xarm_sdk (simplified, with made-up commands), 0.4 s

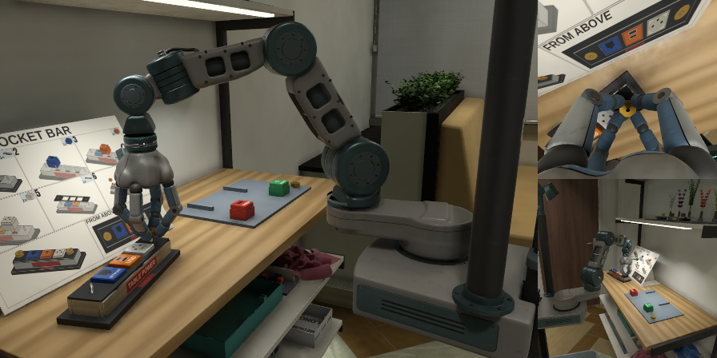R 518 335 70, 0 -1 -100, -86 -50 0, 20, tips 0 -19 156, 20 0 155, 0 20 156, -19 0 156. Base. Camera -160 871 392, 56 -78 -26, -82 -58 -2
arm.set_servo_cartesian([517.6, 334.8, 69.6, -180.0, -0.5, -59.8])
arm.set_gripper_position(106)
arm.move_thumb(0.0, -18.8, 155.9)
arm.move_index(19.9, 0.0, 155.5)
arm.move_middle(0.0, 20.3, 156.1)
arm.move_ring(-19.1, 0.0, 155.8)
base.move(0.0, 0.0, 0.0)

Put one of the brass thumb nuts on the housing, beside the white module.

arm.set_servo_cartesian([517.6, 334.9, 62.5, -179.9, -0.5, -59.9])
arm.set_gripper_position(29)
arm.move_thumb(0.0, -4.9, 148.8)
arm.move_index(-1.0, 0.0, 143.6)
arm.move_middle(0.0, -2.7, 143.1)
arm.move_ring(2.9, 0.0, 143.8)
base.move(0.2, 0.0, 0.0)
